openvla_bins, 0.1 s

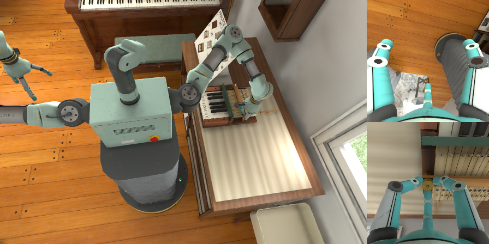R 354 -41 1162, -5 47 88, 36 -81 46, 24, tips 0 -20 147, 17 10 147, -18 10 147. L -689 -175 943, -5 47 88, 64 -66 39, 142, tips 0 82 147, 71 -41 147, -71 -41 147. Base. Camera 1082, 5 -47 -88

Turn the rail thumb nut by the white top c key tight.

128 128 128 128 126 124 14 128 130 126 125 126 125 131 126 125 128 128 128 128 128 128 255 128 128 128 128 128 128 128 128 128 128 128 128
